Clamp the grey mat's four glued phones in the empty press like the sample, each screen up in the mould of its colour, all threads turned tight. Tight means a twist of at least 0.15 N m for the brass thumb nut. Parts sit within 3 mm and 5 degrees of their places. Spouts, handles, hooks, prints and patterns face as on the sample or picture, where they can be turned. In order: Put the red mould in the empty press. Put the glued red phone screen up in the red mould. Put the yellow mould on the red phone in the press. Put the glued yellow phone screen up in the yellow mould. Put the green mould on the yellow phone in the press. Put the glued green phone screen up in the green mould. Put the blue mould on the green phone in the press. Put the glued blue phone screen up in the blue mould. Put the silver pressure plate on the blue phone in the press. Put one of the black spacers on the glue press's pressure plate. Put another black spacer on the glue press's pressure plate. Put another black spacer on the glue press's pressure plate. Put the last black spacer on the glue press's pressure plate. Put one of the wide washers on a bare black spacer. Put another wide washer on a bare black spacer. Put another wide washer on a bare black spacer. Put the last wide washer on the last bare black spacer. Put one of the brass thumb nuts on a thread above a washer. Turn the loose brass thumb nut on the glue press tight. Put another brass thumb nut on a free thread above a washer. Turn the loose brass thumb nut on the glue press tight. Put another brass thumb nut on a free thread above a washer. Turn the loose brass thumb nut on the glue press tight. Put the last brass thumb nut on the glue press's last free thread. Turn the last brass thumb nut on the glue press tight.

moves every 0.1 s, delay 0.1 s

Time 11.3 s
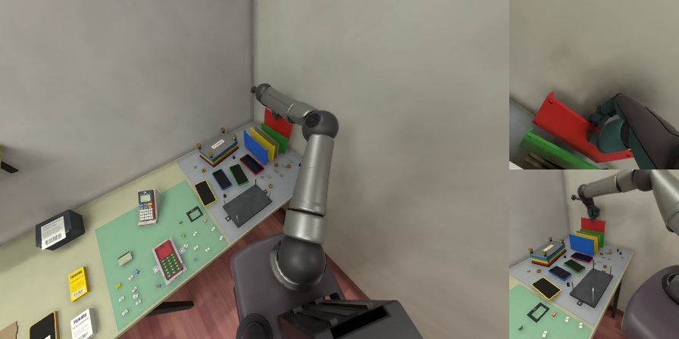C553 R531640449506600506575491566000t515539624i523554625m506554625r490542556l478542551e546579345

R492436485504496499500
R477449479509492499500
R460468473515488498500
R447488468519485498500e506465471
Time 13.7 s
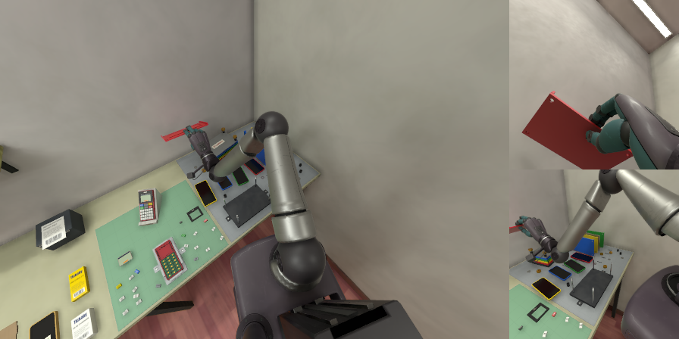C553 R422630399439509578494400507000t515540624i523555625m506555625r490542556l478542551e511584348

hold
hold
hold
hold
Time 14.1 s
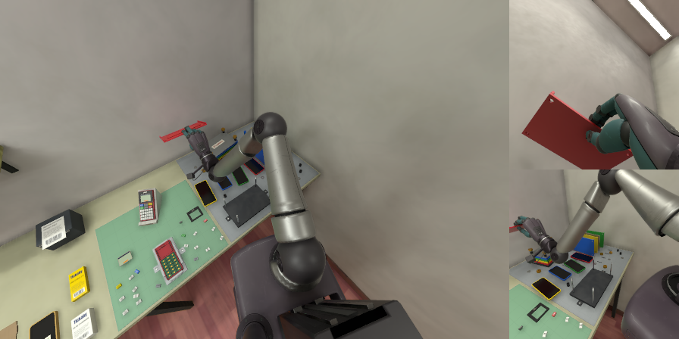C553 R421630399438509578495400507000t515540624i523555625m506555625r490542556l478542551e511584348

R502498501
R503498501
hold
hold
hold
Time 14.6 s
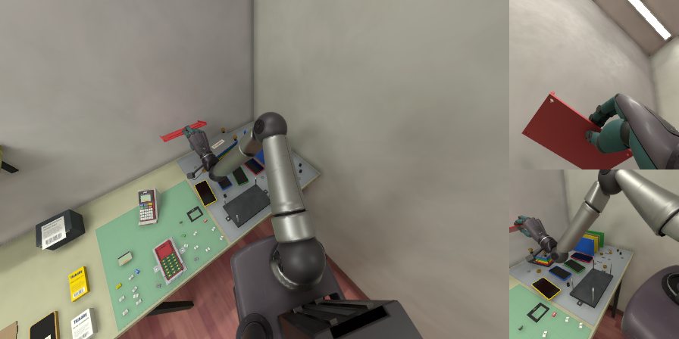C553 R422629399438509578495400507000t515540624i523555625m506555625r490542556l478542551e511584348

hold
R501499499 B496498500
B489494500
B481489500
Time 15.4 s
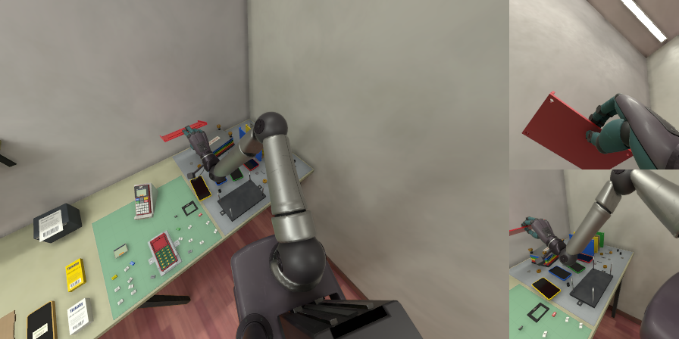C553 R422629399438509578495400507000t515540624i523555625m506555625r490542556l478542551e513583346

R501499499501500500500 B451471500
B447468499
B444467499
B443466500
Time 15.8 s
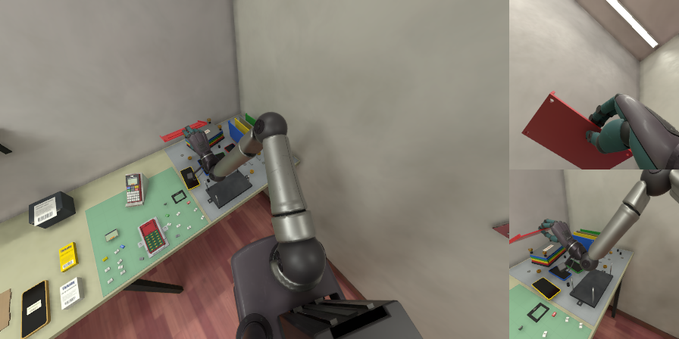C553 R422629399438509578494400506000t515540624i523555625m506555625r490542556l478542551e514584346

B442465500
B441465499
B442466499
B444467499
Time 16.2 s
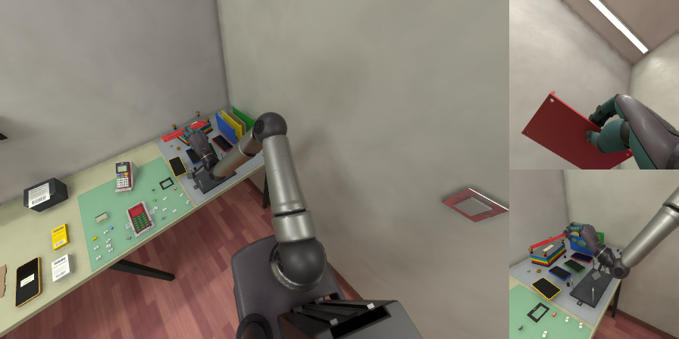C553 R422630399438509578494400506000t515540624i523555625m506555625r490542556l478542551e513584346

B447468499
B451471500
B455474500
B461477500
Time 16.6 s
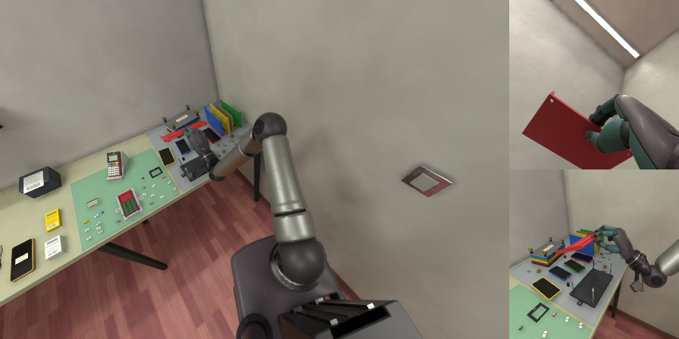C553 R421629399438508578494400506000t515540624i523555625m506555625r490542556l478542551e512584347

B467480499
B474484499
B480488500
Rt501515495m500491496r500501500 B488493500
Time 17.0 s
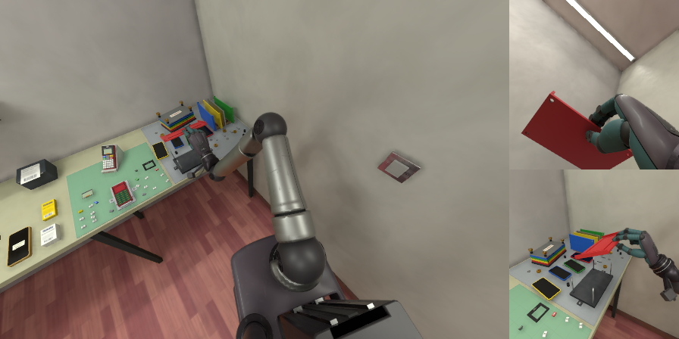C553 R421630400438508578494400506000t515540624i523555625m506555625r490542556l478542551e511584348

hold
hold
hold
hold
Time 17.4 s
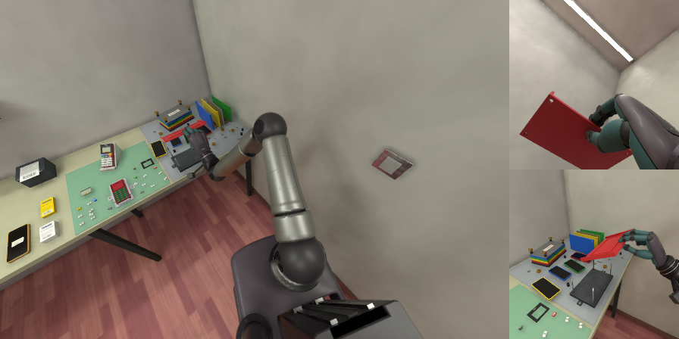C553 R422630399438509578494400507000t515540624i523555625m507555626r490543556l478542551e511584348

hold
hold
hold
hold
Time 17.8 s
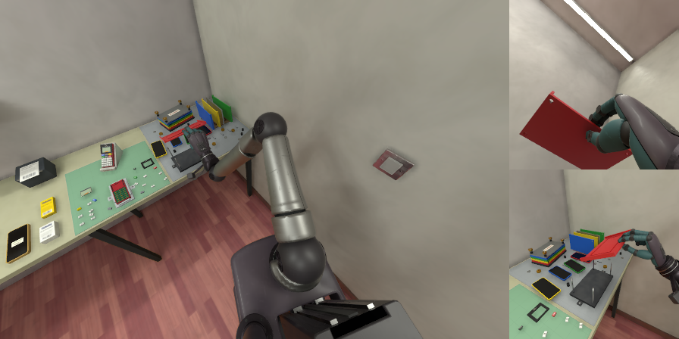C553 R422630399438508578494400506000t515540624i523555625m507555626r490543556l478542551e511584348

R501501499
R502508499t501515494m498490495e500509500
R502516499e500518500
R501521499e501524500
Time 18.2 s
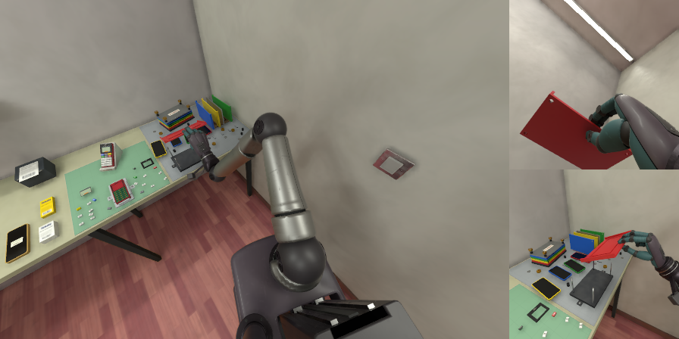C553 R422630399438509578494400506000t515539624i523555625m506554626r490543556l478542551e511584349

R501519499e501522500
R501513499e500515500
hold
hold
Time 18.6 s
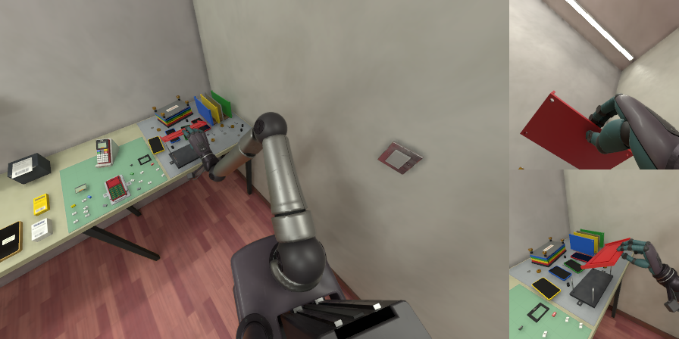C553 R422629399438509578494400506000t515539624i523555625m506554626r490543556l478542551e511584348

hold
R498507503503500503500
R495516508506500505500
R489529515510501508500
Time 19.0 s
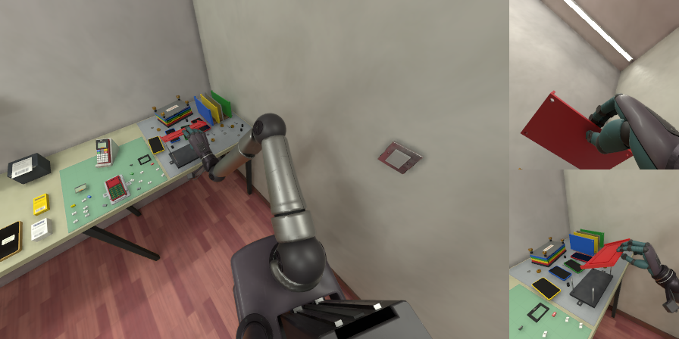C553 R421632400438505578497400504000t515539624i523555625m506554626r490543556l478542551e509588350

R485537519514501511500
R483543521516501513500
R483544520516501513500
R487542515513501511500
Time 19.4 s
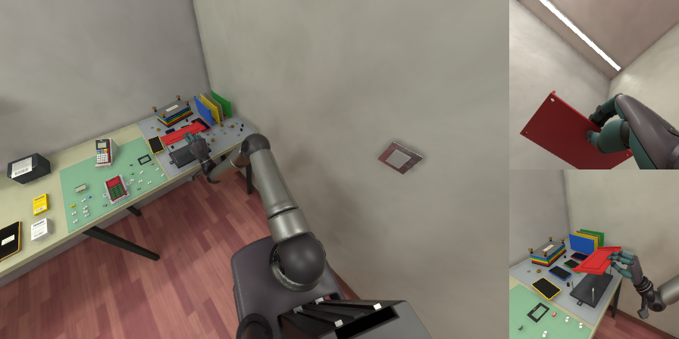C553 R415645408440483578511402486000t515539624i523555625m506554626r490543556l478542551e497615351

R492537510509501508500
R497529505
R500520502
hold
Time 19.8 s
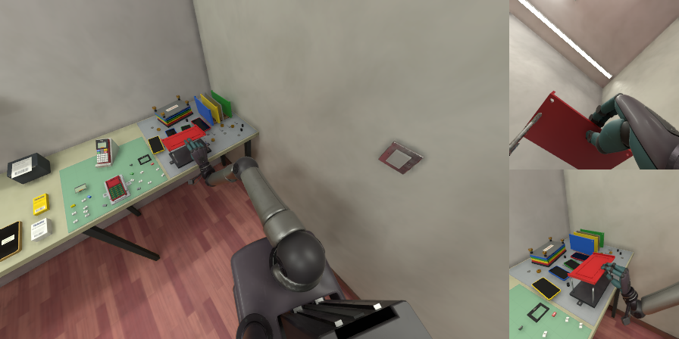C553 R412657411442473577517404479000t515539624i523555625m506554626r490543556l478542551e491634347

R501503500501500500500
hold
hold
hold
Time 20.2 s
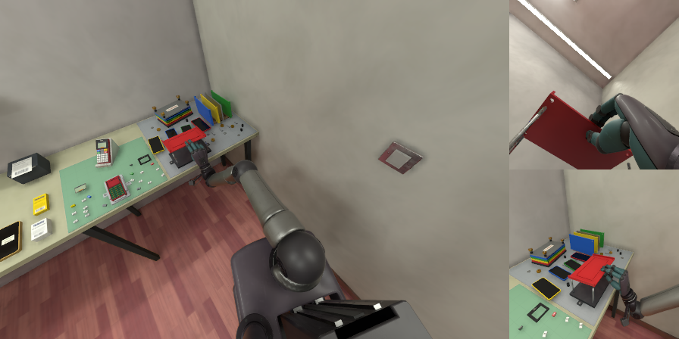C553 R412658411442472576517404478000t515539624i523555625m506554626r490543556l478542551e490635346

R502499499
R502500499501500500500
R501501500503500500500
R501503500
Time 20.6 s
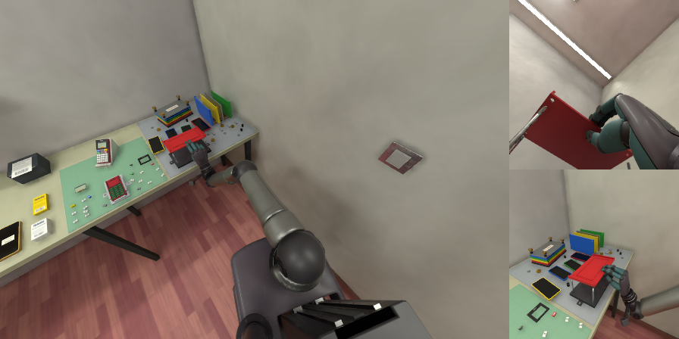C553 R412658411442472576517404477000t515539624i523555625m506554626r490543556l478542551e490636346

R501504500
R501505499
R501505499
R501505499i499492497m500490494
